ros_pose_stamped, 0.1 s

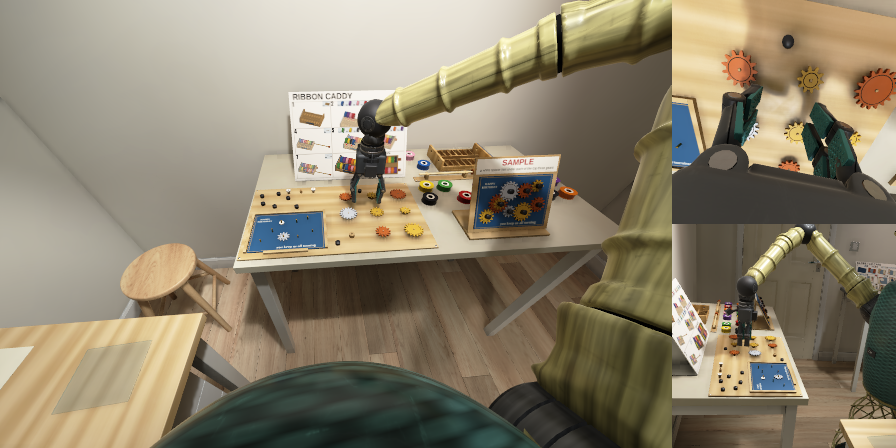R 688 -219 854, 0 0 -100, -25 -97 0, 64. Camera 130 -16 1301, 70 -13 -70, -19 -98 0
pose: {position: {x: 0.6884, y: -0.2189, z: 0.8540}, orientation: {x: 0.992, y: -0.126, z: -0.002, w: 0.000}}
gripper: {position: 0.0639}

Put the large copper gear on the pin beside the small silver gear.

pose: {position: {x: 0.7052, y: -0.2662, z: 0.8537}, orientation: {x: 0.993, y: -0.118, z: -0.002, w: 0.004}}
